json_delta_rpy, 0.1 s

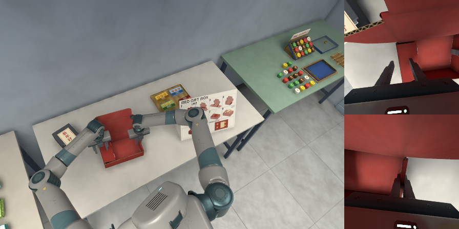R 648 -127 22, 0 0 -100, -1 -100 0, 9. L 650 108 82, 0 0 -100, 0 -100 0, 54. Base. Camera -24 121 1438, 47 -32 -83, -40 -91 12

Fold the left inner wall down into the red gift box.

{"right": {"grip": 0.00}, "left": {"position": {"x": -0.6, "y": -1.6, "z": -6.6}}}
